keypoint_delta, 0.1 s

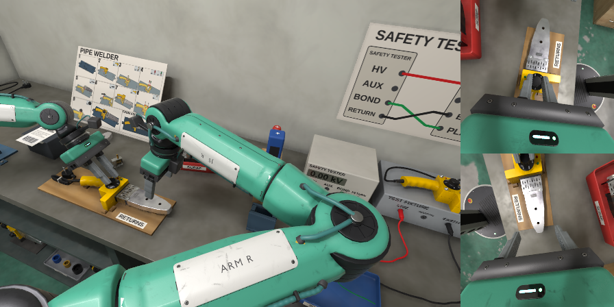R -155 473 472, -22 97 9, 37 0 93, 74. L -312 519 532, 55 81 -21, -36 0 -93, 21. Camera 599, 3 62 79, 100 -6 0

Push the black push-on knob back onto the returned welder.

R500500500 L500509500507499519492500481
